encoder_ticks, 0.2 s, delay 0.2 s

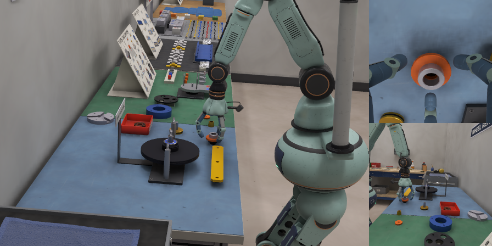R joints 5 21 135 2 17 -68, 329 -30 896, 1 0 -100, 49 87 1, 68, tips 0 -43 147, 36 21 146, -36 21 146. Torso joints 301. Base. Camera 353 1841 1648, 4 -93 -36, -100 -7 6
2106,2287,3586,2076,2247,1273,68,0,-43,147,36,21,146,-36,21,146,301,0,0,2048

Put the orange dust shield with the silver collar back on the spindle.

2106,2306,3586,2078,2227,1270,53,0,-32,147,30,17,146,-30,18,146,301,0,0,2048
